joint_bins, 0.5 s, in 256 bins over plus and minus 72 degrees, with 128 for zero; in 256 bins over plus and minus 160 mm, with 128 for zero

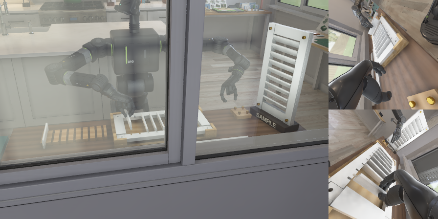R joints 72 54 -72 105 100 -51 -49, 471 -134 889, 21 12 -97, 6 99 13, 5, tips 15 36 124, 24 56 126, 7 57 125, -10 42 56, -22 42 51. L joints 67 84 -67 87 126 -61 -100, 463 458 907, 42 5 -91, -12 99 0, 53, tips 15 -13 124, 24 -81 126, 6 -81 125, -10 -40 66, -22 -39 59. Torso joints 255. Base. Camera 1936 -357 1653, -86 25 -45, 27 96 1

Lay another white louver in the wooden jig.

127 118 125 126 119 133 137 0 128 128 128 128 128 128 128 128 128 128 128 128 128 128 128 128 128 128 128 128 128 128 142 128 128 128 128 128 128 128 128 128 128 128 128 128 128 128 128 128 128 128
